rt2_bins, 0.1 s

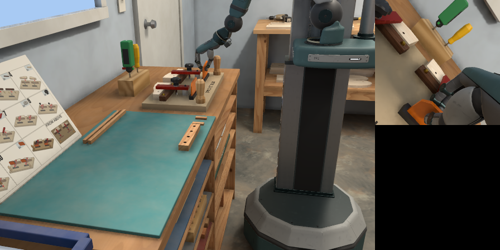R -7 -483 882, -15 -8 -99, 3 -100 8, 1, tips 16 37 124, 24 53 126, 6 53 126. Base. Camera 1555 -171 1284, -89 -23 -39, -23 97 -3

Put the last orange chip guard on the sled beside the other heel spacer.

0 129 128 127 128 128 128 255 128 128 128 128 128 128 128 128 128 128 128 128
